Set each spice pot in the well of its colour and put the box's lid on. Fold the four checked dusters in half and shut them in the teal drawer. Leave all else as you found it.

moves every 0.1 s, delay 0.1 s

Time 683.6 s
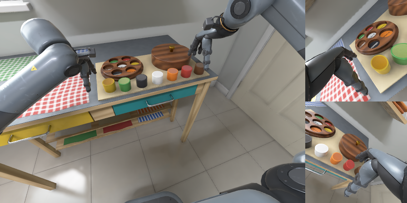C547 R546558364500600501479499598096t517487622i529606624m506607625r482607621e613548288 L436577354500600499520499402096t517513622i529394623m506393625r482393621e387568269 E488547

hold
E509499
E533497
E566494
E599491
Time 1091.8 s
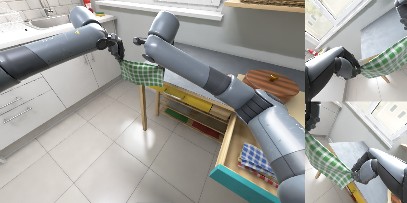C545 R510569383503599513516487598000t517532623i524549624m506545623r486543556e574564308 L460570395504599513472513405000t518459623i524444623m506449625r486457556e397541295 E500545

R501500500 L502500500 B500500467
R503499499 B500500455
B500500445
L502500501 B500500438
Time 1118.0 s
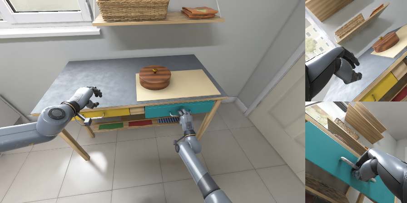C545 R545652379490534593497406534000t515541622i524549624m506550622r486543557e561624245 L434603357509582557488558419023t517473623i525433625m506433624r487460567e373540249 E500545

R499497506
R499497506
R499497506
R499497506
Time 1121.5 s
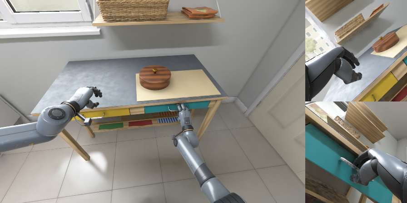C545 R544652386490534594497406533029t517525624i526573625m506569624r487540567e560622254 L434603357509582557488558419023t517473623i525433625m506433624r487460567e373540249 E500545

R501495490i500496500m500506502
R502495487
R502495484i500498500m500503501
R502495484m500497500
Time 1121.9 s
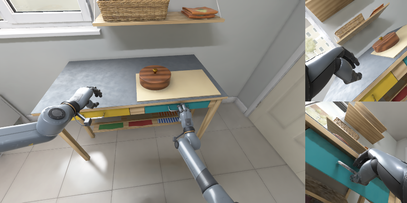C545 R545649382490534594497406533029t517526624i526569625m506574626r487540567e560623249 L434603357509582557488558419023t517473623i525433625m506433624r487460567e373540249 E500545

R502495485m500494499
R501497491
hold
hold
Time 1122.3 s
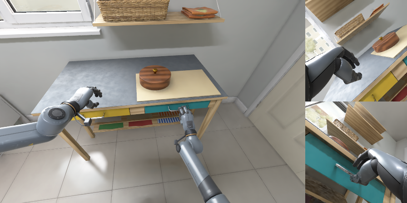C545 R545648377490534594496406534027t517526624i525568625m506569625r487540567e560624242 L434603357509582557488558419023t517473623i525433625m506433624r487460567e373540250 E500545

hold
hold
R503499494t500494500i500505500m500505500 L499500498t500506500i501495499m500494500
R506497488499500500500t500489500i501511500m500511500 L498501497t500512500i501489499m500489500
R508495483t500484500i501515500m500515500 L497501495501500500500t500516500i501484500m500484500
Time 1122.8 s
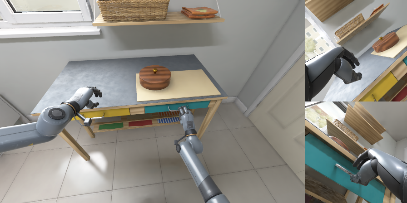C545 R546648376490534593496406534028t517525624i526569625m506569625r487540567e561624241 L434603356509582557488558419025t517474623i525432625m506432625r487460567e373540249 E500545

R510493481499500500500t500483500i502517500m500517500 L496501495t500518500i502483500m500483500
R511493479498499499500t500482500i502517500m500517500 L496501494501500500500t500518500i502483500m500482500
R511493478t500487500i501513500m500513500 L496502494t500515500i501486500m500486500
R512493477499500500500 L496502494501500500500t500509500i501492500
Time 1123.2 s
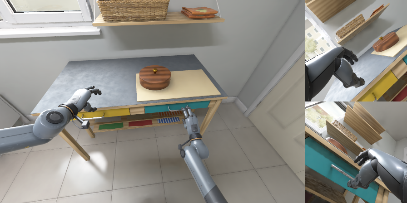C545 R550645368489536593496407536068t517505624i527590625m506589625r487540567e563624231 L433603354509581558488559420066t517494624i527412625m506412625r487460567e373539247 E500545

R512493477498500500500 L495501494
R511493477t500499500 L495501494501500500500
R512493477499500500500 L495502494
R512493478499500500500 L495502494501500500500
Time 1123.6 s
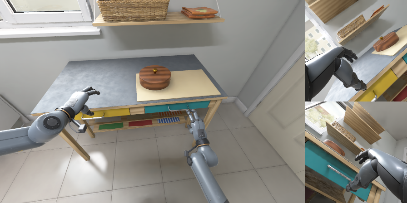C545 R555642358489539592495408538083t517497624i528597625m506597625r487540567e566623220 L431604352509580559488560421083t517503624i528404625m506404625r487460567e373537245 E500545

R512493478498500500500 L495502494
R511494479 L496502495
R509494482499500500500 L497502496501499500500
R507496486 L497501496
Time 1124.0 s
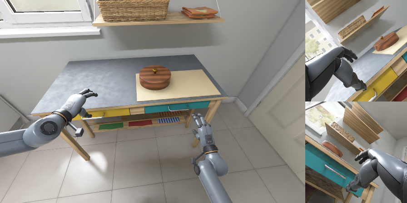C545 R559639348489541591495409541083t517497624i528597625m506597625r487540567e569620210 L429605350509579560488561422083t517503624i528404625m506404625r487460567e374535244 E500545

R505497490499500500500
R503498495 L499500499
hold
hold
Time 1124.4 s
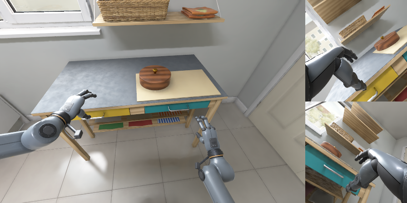C545 R562638343489542590495409542083t517497624i528597625m506597625r487540567e570617205 L428605348509579561489562422083t517503624i528404625m506404625r487460567e374534243 E500545

hold
hold
hold
hold
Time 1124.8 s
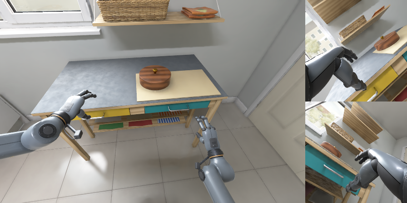C545 R562638343489542590495409542083t517497624i528597625m506597625r487540567e570617205 L428605348509579561488561422083t517503624i528404625m506404625r487460567e374534243 E500545

hold
hold
hold
hold
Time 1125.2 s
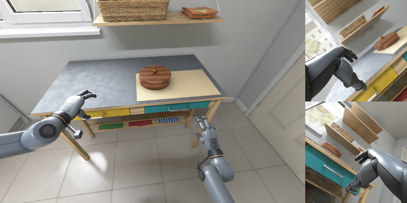C545 R562638343489542590495409542083t517497624i528597625m506597625r487540567e570617205 L428605348509579561488561422083t517503624i528404625m506404625r487460567e374534243 E500545

done
